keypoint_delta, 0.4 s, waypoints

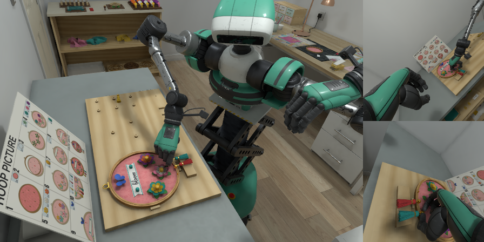R -2 652 600, -3 100 -1, -22 -1 -97, 1, tips 18 34 106, 19 55 108, 7 45 62, -10 43 56, -22 42 51. L 292 347 458, -26 97 -3, 96 26 12, 12, tips 15 -33 125, 21 -60 125, 4 -60 126, -12 -61 122, -28 -63 109. Base. Camera 1504, 4 61 79, 100 -6 0

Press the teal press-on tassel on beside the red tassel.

R500513500499499498501499506t501508497i502491495m500500500r500499500l500500500 L500500499503502501495500500t500500500i500500500m500500500r500500500l500500500 B500500500
